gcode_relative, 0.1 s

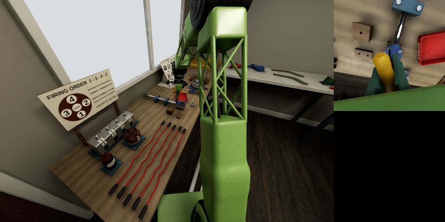R 782 49 109, 0 0 -100, 100 -5 0, 17. Base. Head -4 40. Camera 25 189 605, 77 -6 -64, -7 -100 0

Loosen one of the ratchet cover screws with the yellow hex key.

G91 G1 X0.3 Y-0.3 Z5.1 A0.0 B0.0 C-0.6 S0.4
